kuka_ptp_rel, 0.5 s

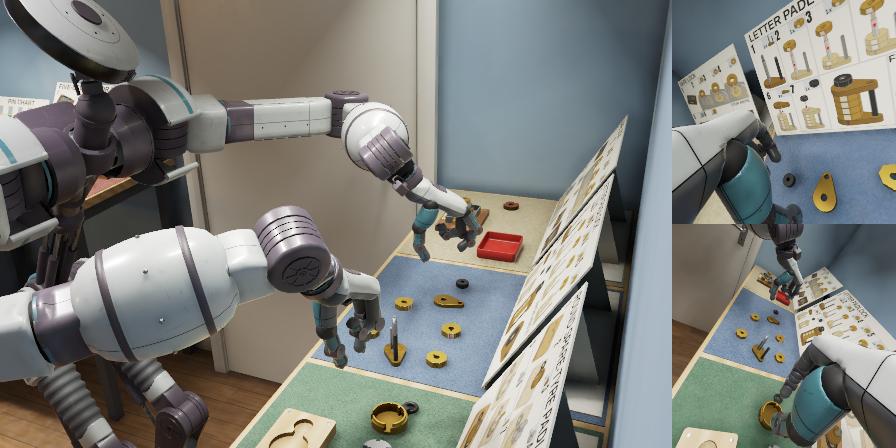R joints 113 45 -77 96 -75 65 147, 749 -87 154, 1 2 -100, 17 98 2, 11, tips 21 36 153, 23 80 155, 8 55 93. L joints 105 65 -75 119 47 -96 92, 702 368 105, 1 0 -100, -73 -68 -1, 39, tips 22 -15 150, 24 -93 137, 9 -54 93. Torso joints 399. Camera 1203 -790 726, -51 76 -40, 84 54 -5

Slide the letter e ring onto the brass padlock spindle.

R: PTP_REL {A1 0.16, A2 0.00, A3 0.04, A4 0.11, A5 -0.03, A6 0.07, A7 0.15}
L: PTP_REL {A1 3.71, A2 -18.73, A3 -9.76, A4 -12.26, A5 2.16, A6 -11.36, A7 25.25}
L: GRIP(30.4)
L: SET_thumb({thumb_x 1.1, thumb_y -4.8, thumb_z -8.0})
L: SET_index({index_x -0.1, index_y -0.2, index_z -0.6})
L: SET_middle({middle_x 0.0, middle_y 0.0, middle_z -0.9})
SET_torso({t1 -0.8})
